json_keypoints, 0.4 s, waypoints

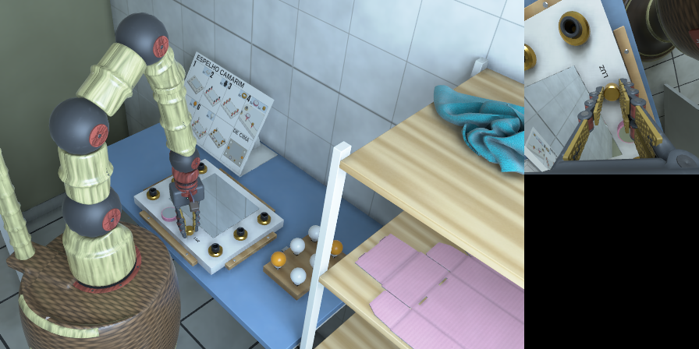R 357 -53 60, 1 0 -100, -72 69 -1, 26. Base. Camera -645 -665 1307, 70 27 -66, 40 -92 5
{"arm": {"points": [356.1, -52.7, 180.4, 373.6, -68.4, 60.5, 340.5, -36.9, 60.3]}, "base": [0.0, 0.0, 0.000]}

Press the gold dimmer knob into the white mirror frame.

{"arm": {"points": [355.4, -52.5, 172.8, 369.8, -64.7, 53.0, 343.5, -40.0, 52.7]}, "base": [0.4, -0.1, 0.001]}
